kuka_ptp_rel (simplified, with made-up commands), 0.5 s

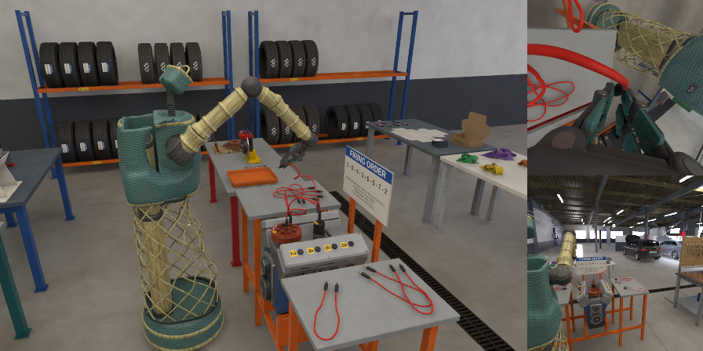R joints 134 4 1 91 20 -82 96, 691 -156 323, -57 41 -71, -73 13 67, 15. Torso joints 827. Base. Camera -27 -2282 1128, 25 90 -37, 96 -27 -1

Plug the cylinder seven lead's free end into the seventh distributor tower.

PTP_REL {A1 2.61, A2 -0.62, A3 -13.26, A4 -1.46, A5 -1.06, A6 -4.06, A7 16.36}
GRIP(0.0)
SET_torso({t1 -1.4})
